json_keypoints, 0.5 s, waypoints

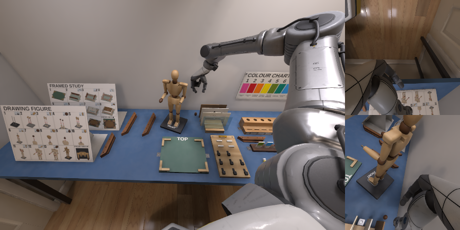R 654 -503 231, -16 -19 -97, 71 67 -24, 16, tips 15 28 135, 17 73 135, 7 47 80, -11 43 71. L 432 453 137, 99 15 6, -10 26 96, 28, tips 14 -20 135, 16 -82 136, 7 -47 80, -11 -44 71. Base. Head -28 42. Camera 128 -39 647, 66 -34 -67, -46 -89 0
{"right": {"points": [673.4, -480.1, 347.1, 641.6, -514.6, 235.2, 667.1, -490.5, 226.3], "thumb": [14.8, 27.8, 134.5], "index": [16.7, 73.4, 135.2], "middle": [6.8, 47.0, 80.4], "ring": [-10.7, 43.5, 71.4]}, "left": {"points": [313.1, 435.1, 129.9, 429.2, 459.3, 160.2, 433.9, 446.7, 114.4], "thumb": [13.6, -20.2, 134.5], "index": [16.3, -81.8, 135.6], "middle": [7.0, -46.7, 79.8], "ring": [-10.6, -43.7, 71.0]}, "base": [0.0, 0.0, 0.000], "head": [-0.483, 0.734]}

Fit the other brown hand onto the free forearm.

{"right": {"points": [698.1, -494.2, 172.3, 666.6, -528.9, 60.3, 692.6, -504.8, 51.5], "thumb": [15.0, 27.8, 134.6], "index": [16.8, 73.7, 135.3]}, "left": {"points": [312.8, 435.3, 129.6, 428.8, 459.6, 160.0, 433.6, 446.9, 114.0], "thumb": [13.4, -20.7, 134.5], "index": [16.0, -81.4, 135.6], "middle": [7.0, -46.7, 79.9], "ring": [-10.6, -43.9, 70.7]}, "base": [-0.1, 0.0, 0.000], "head": [-0.480, 0.734]}
